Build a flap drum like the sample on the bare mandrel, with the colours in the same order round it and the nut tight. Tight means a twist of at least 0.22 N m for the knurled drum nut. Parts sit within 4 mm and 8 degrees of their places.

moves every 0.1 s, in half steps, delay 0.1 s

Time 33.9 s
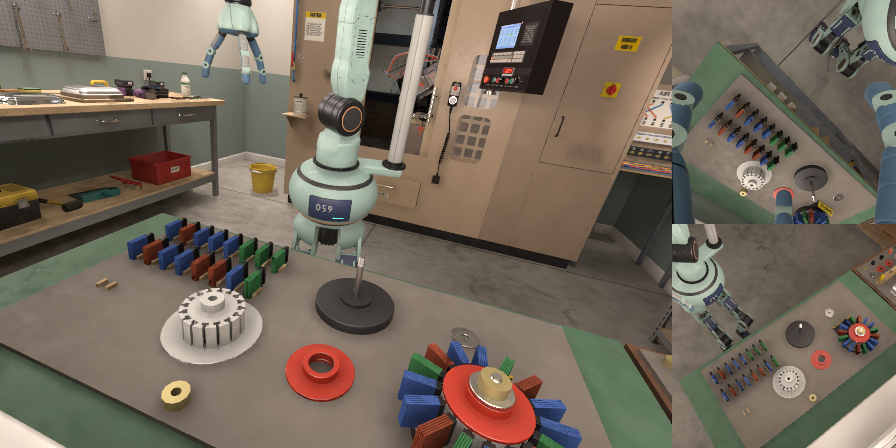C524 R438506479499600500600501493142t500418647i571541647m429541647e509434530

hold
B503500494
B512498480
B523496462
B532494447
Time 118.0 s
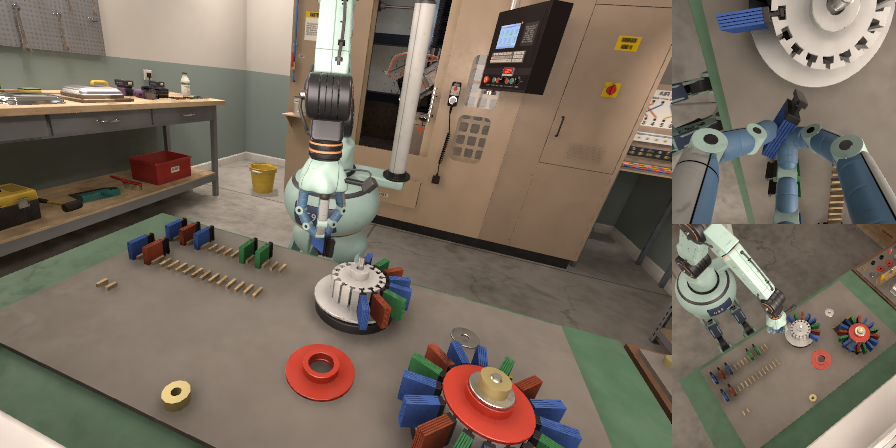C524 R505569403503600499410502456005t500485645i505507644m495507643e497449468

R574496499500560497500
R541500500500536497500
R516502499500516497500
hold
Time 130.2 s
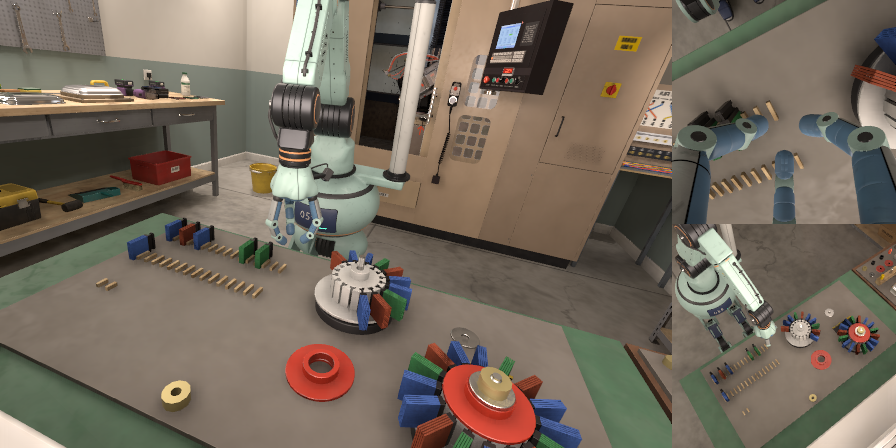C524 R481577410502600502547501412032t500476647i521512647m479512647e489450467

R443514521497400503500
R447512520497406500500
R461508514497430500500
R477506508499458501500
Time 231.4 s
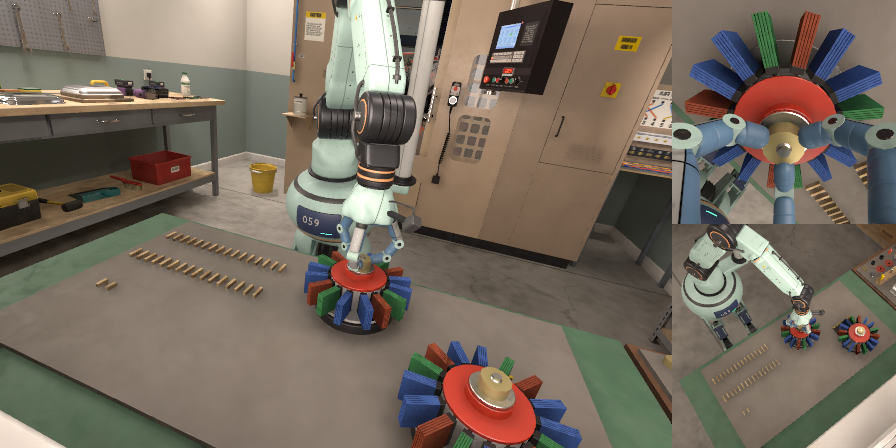C524 R518574384500600500400500497027t500478631i519511631m482511632e506455449

R500500500500610500500
R500500500500580500500
R500500500501542501500t500516489i477488482
R500500500501518501500
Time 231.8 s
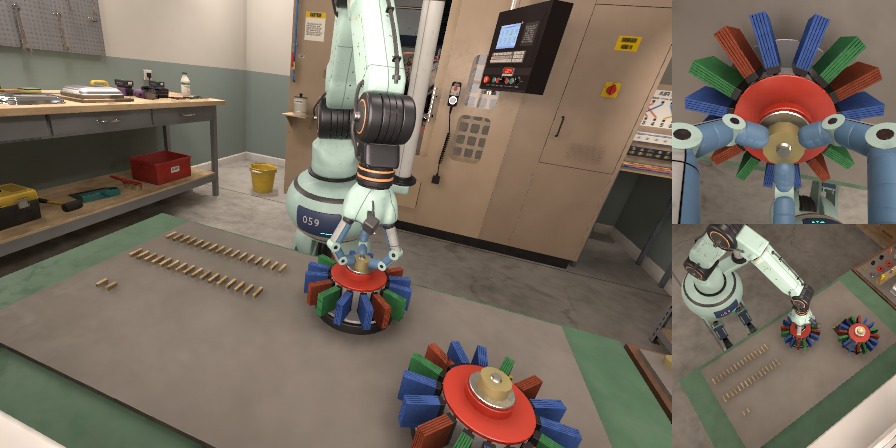C524 R518574384500600500420500561027t500478631i519511631m482511632e506455449

hold
hold
R500500500500528500500
R500500500500554500500
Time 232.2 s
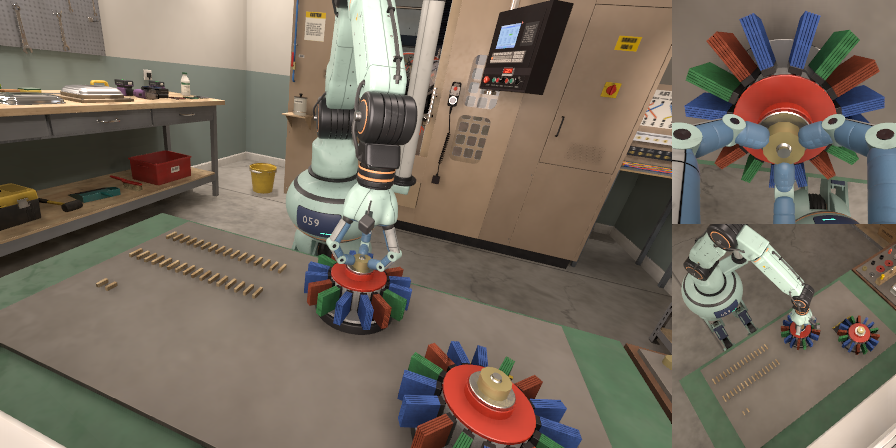C524 R518574384500600500425500566027t500478631i519511631m482511632e506455449

R500500500500548500500
R500500500500532500500
R500500500500518500500
hold
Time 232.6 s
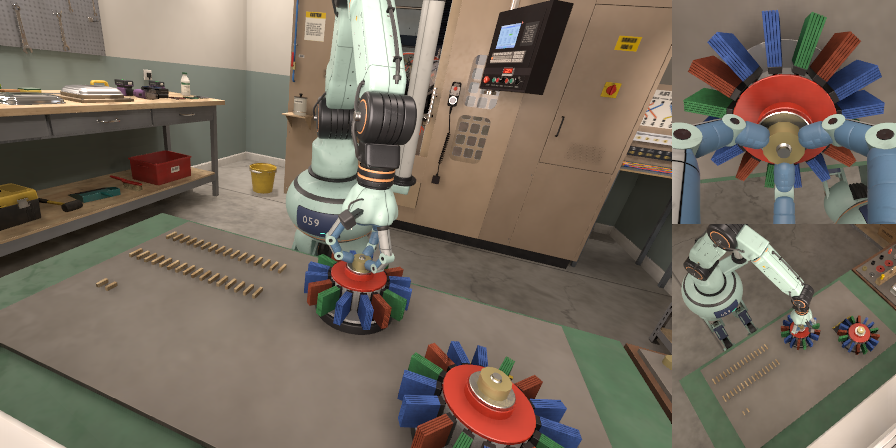C524 R518574384500600500450500586027t500478631i519511631m482511632e506455449

hold
Rt500513492i481491487m518490487
Rt500504498i493496497m507496497
Rt500499500i501500500m499500500
Rt500497500i503501500m497501500
Rt500495500i504502500m496502500
hold
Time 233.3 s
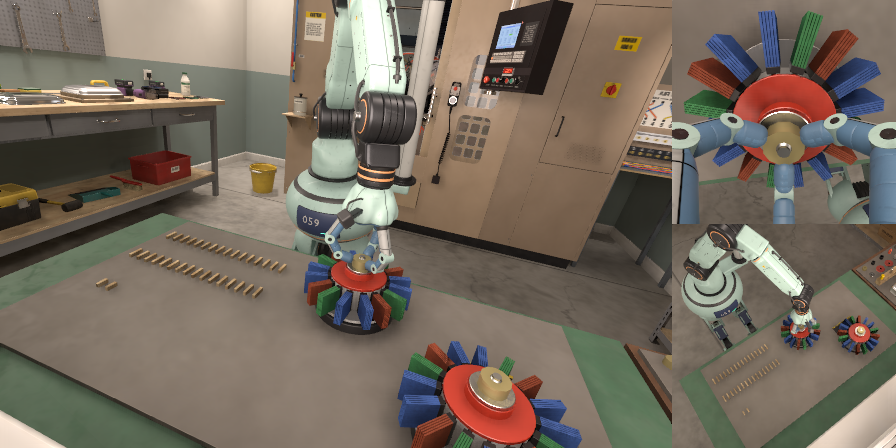C524 R518574384500600500450500587032t500476631i521512632m480512632e506455449

Rm498502500
Ri501501500m498501500
Rt500499501i501501500
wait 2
R500500500500458500500
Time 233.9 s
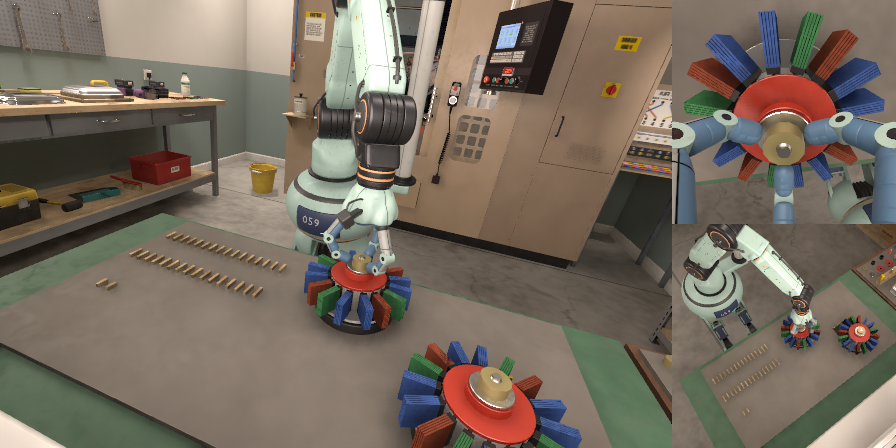C524 R518574384500600500450500587039t500472632i524514632m476514632e506455449

R500500500500416500500
R500500500500400500500
R500500500500400500500
R500500500500398500500
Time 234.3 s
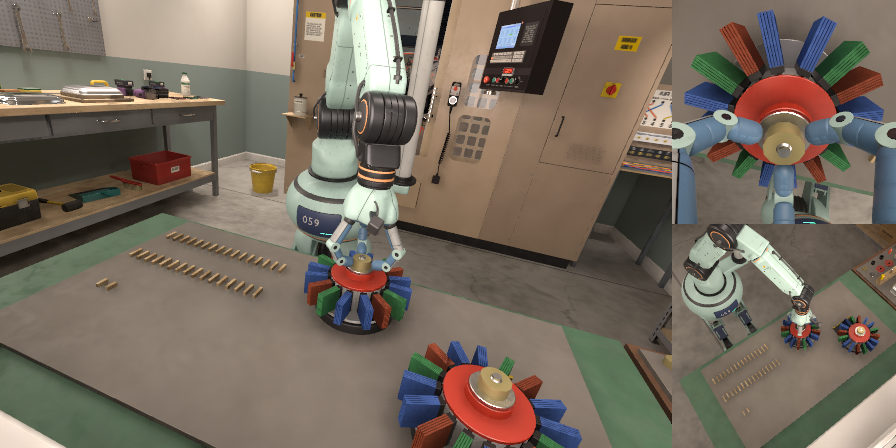C524 R518574384500600500410500545039t500472632i524514632m476514632e506455449

R500500500500398500500
R500500500501398499500
R500500500501400499500
R499500499499398499500
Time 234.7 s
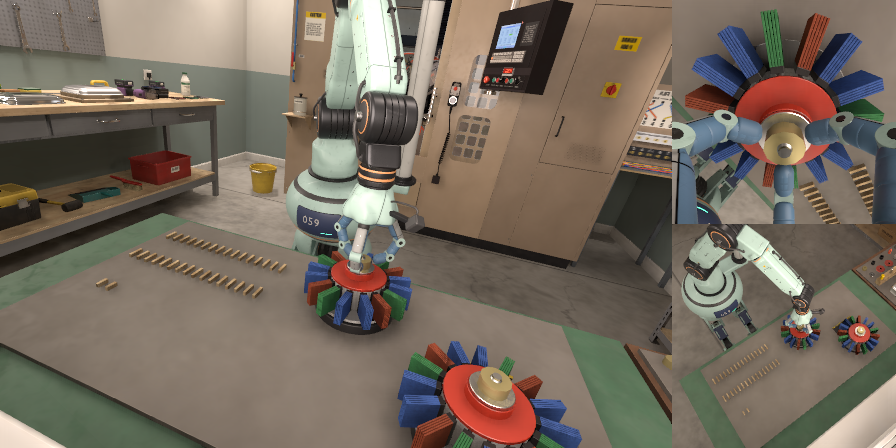C524 R519574384500600500404500471039t500472632i524514632m476514632e506455449

R500500500499402499500t500506500i496498500m504498500
R499500501500432500500
R500500500500460500500
R500500500500482500500t500500501i496498500m504498500
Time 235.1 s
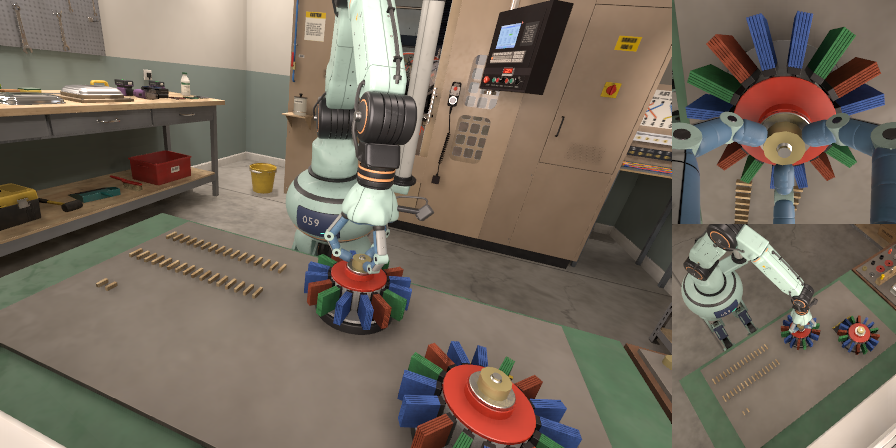C524 R518574384500600500438500422032t500476633i521512632m479512632e506455449

Rt500498500i501500500m504498500
Rt500502498i496497498m505497498
R500500500t500510493i486491490m514492490
R500500500500508500500t500512493i483490489m515491489
R500498500500544500500t500511494i484491489m515491489
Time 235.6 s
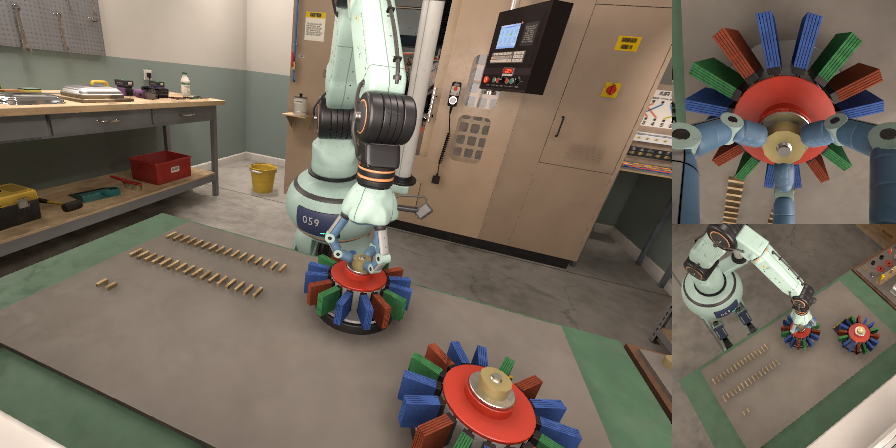C524 R518574384500600500442500419028t500477632i520511632m481511632e506455449

R500498500500578500500t500512493i483490488m516491488
R500498500500570500500t500513493i482490487m518490487
R500498500500544500500t500515491i480488484m520489484
R500498500500518500500t500516490i479487483m522489482
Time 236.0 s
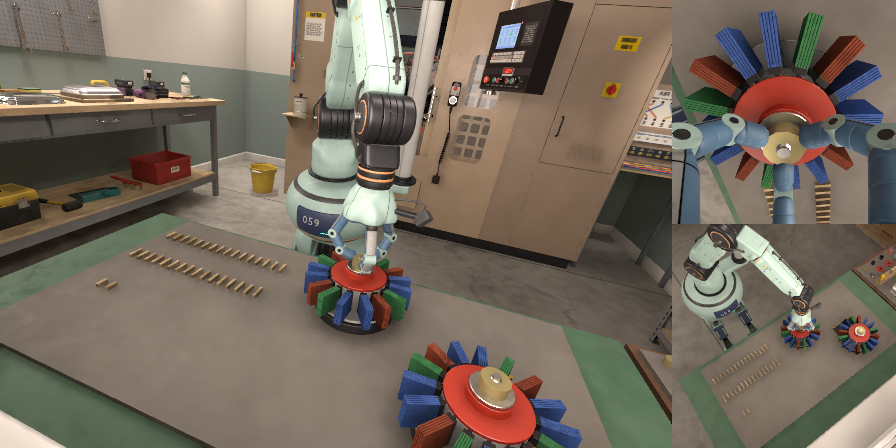C524 R518574384500600500412500452027t500478631i519511631m481510632e506455449

Rm522488482
Ri478487482m523488482
Rt500517489m523488481
hold
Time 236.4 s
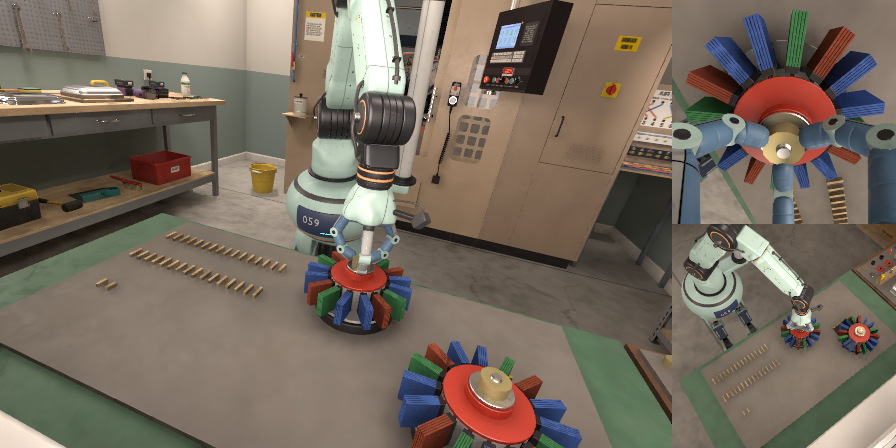C524 R518575384500600500410500456027t500478631i518511631m481510632e506455449

hold
R500496500
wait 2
R500496500501546501500
R500496500501584501500
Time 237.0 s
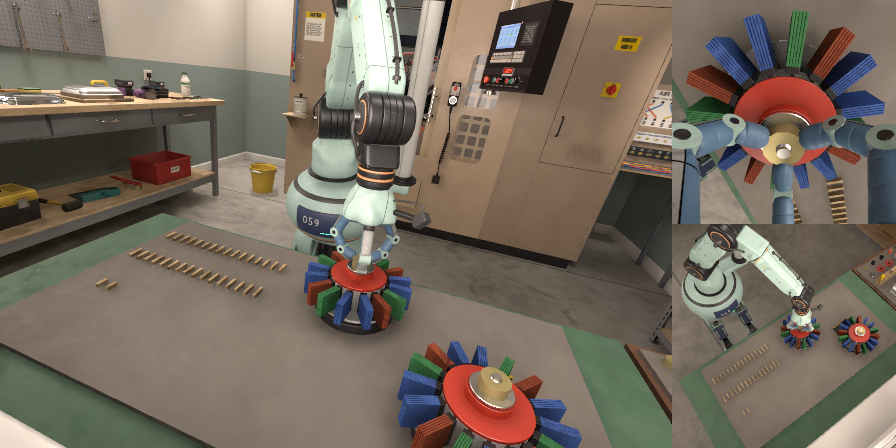C524 R518574384500600500409500460027t500478631i518512632m481510632e506455449

R500496500499572501500
R500496500499542501500
R500496500500518500500i479485481m524489480
hold
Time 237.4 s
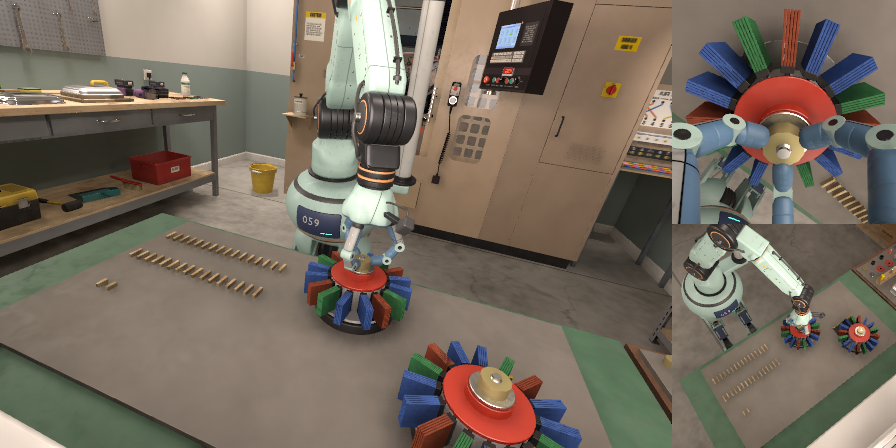C524 R518575384500600500400500504027t500478631i518512632m481510632e506455449

hold
R500496500501544501500
R500496500501584501500
R500496500499574501500
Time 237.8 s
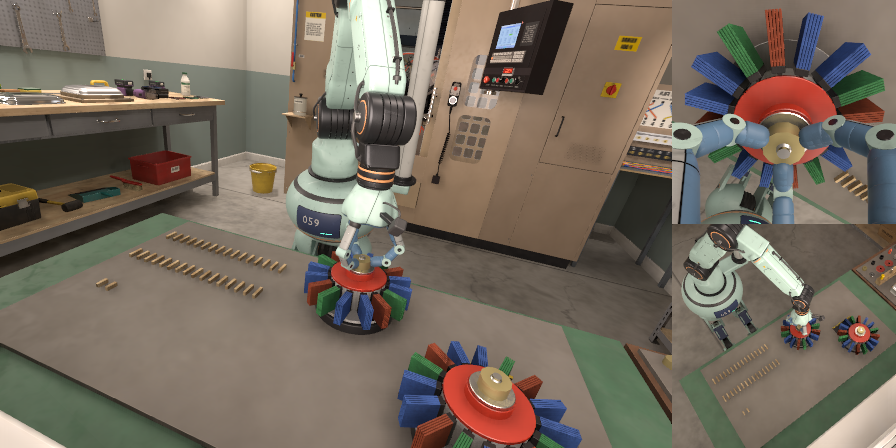C524 R518575384500600500404500527027t500478631i518512632m481510632e506456449

R500496500499542501500
R500496500500518500500
hold
hold
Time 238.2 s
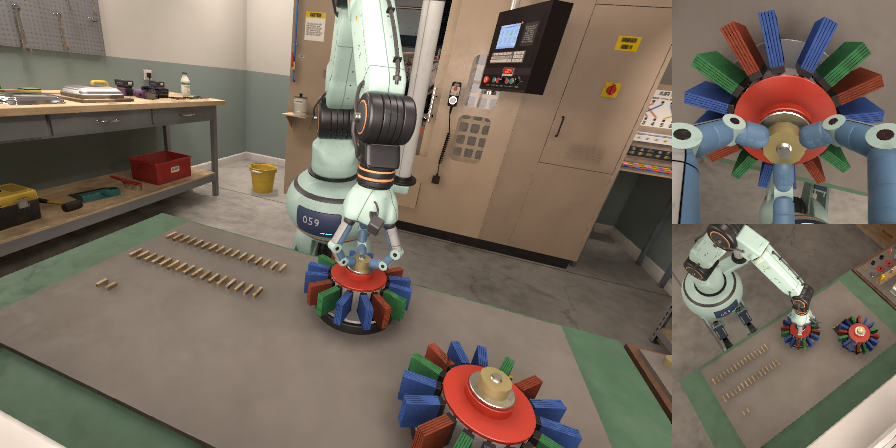C524 R518575384500600499415501552027t500478631i519511632m481510632e506455449

R499496499501528501500
R499496499501554501500
R499496499500550500500
R499496499500534500500
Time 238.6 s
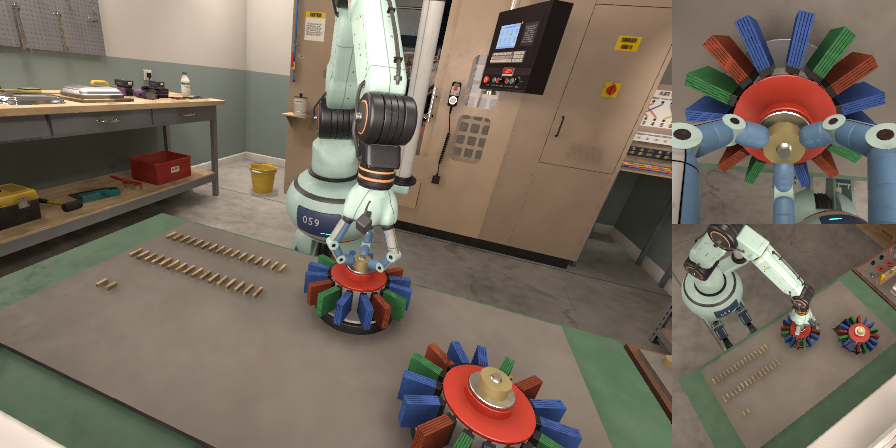C524 R519575384500600500432500573027t500478631i519511632m482511632e506455449

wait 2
R499496499500502500500
hold
Ri476486480m523488481
Rt500513492i481489486m518491486
Rt500504498i493496496m507496496
Rt500499500i501500500m499500500
Rt500497500i503501500m497502500
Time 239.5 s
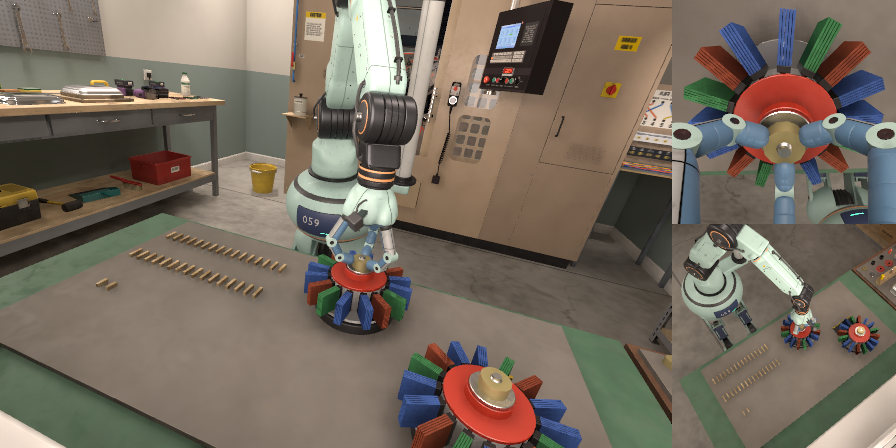C524 R519574384500600499437500578028t500478632i519511632m482511632e506455449

Rt500495500i504503500m496502500
Ri503502500
R499500501
Rm498501500
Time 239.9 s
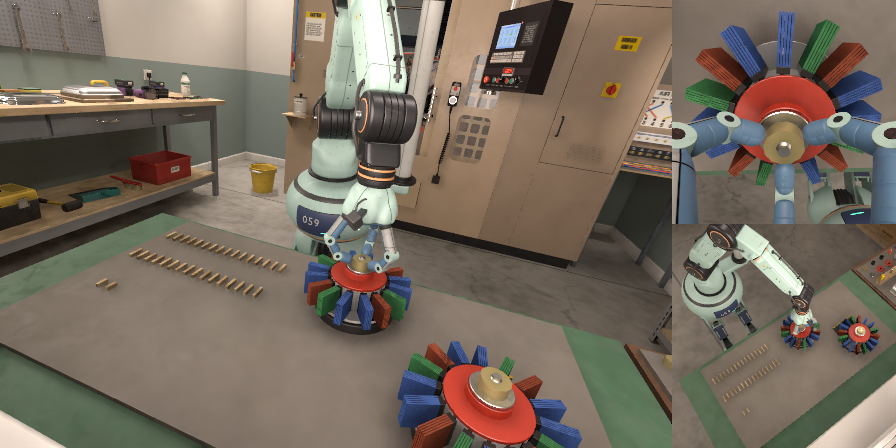C524 R518574384500600499438500578036t500473632i523513632m478513632e506455449

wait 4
Rt500500501
hold
R500502500
hold
hold
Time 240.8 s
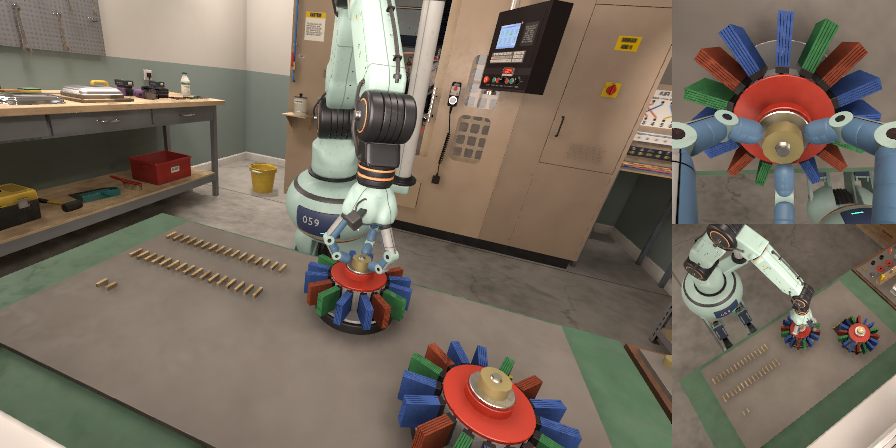C524 R518574384500600500438500578039t500472633i524513632m476514632e506455449

hold
R500500500500462500500
R500500500501422499500
R501500499501408499500
